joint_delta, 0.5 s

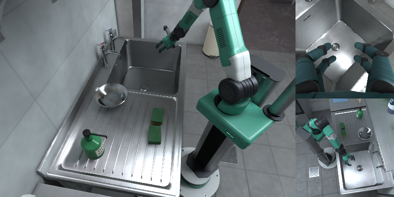R joints 99 36 114 -35 -7 116, -13 -583 431, -2 -59 -81, -100 0 3, 54, tips 18 -39 146, 18 31 146, -18 31 146, -18 -31 146. Torso joints 910. Camera 691 207 1139, -38 -52 -76, -81 58 1

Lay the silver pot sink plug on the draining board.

R464689347618448412502t500503501i500505501m500505501r500495501
